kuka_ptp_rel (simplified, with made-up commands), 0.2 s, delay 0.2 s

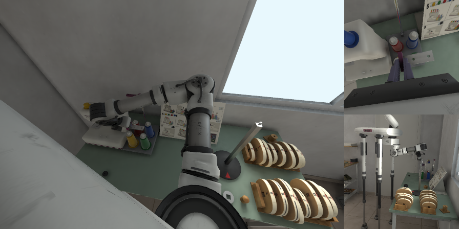R joints -13 105 -97 118 -106 88 115, 476 442 987, 45 15 -88, 31 -95 0, 11. Torso joints 687. Base. Head 29 46. Camera 241 38 1480, 61 33 -72, 48 -88 0

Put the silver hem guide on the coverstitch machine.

PTP_REL {A1 -7.33, A2 -2.11, A3 -1.82, A4 -8.10, A5 -0.86, A6 -0.22, A7 -0.64}
GRIP(0.0)
